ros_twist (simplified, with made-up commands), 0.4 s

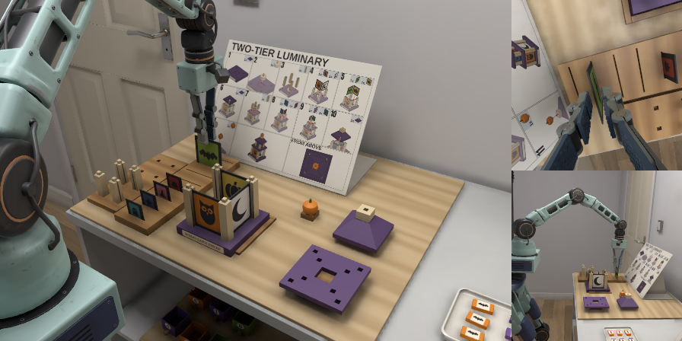R 616 188 918, 0 0 -100, -100 0 0, 17. Base. Camera -156 -507 1447, 69 50 -53, 57 -82 -3

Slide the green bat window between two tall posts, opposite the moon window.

twist: {linear: {x: 0.000, y: 0.000, z: -0.035}, angular: {x: 0.00, y: 0.00, z: 0.00}}
gripper: {position: 0.017}
cmd_vel: {linear: {x: 0.000, y: 0.000}, angular: {z: 0.000}}
